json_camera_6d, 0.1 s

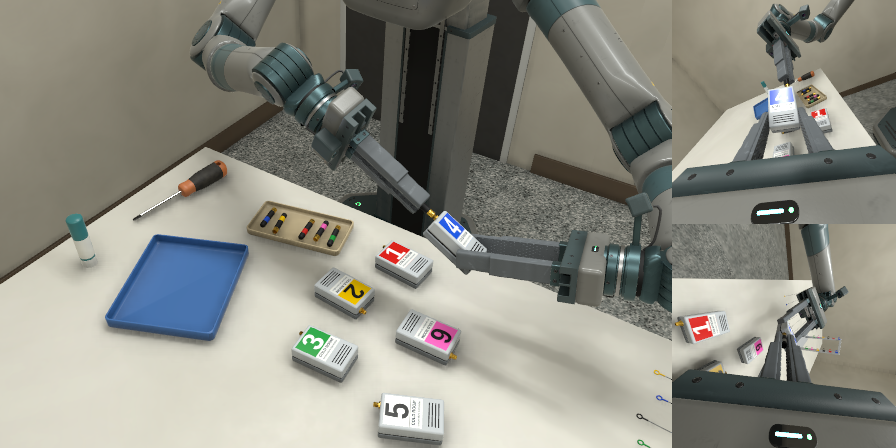R 110 -34 846, 72 69 -10, 22 -36 -91, 8. L 181 37 820, -90 -11 42, 43 -32 84, 49. Camera 702, 0 -76 -65
{"right": {"position": [0.110, -0.034, 0.846], "rotation": [0.663, -0.628, 0.408, 0.216, -0.361, -0.907], "gripper": 0.008}, "left": {"position": [0.181, 0.037, 0.820], "rotation": [-0.041, -0.941, -0.336, 0.432, -0.320, 0.843], "gripper": 0.049}}

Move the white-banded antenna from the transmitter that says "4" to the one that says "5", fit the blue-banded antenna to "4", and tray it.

{"right": {"position": [0.109, -0.035, 0.845], "rotation": [0.441, -0.343, 0.829, 0.537, -0.640, -0.550], "gripper": 0.000}, "left": {"position": [0.182, 0.037, 0.820], "rotation": [-0.041, -0.940, -0.338, 0.430, -0.322, 0.843], "gripper": 0.039}}
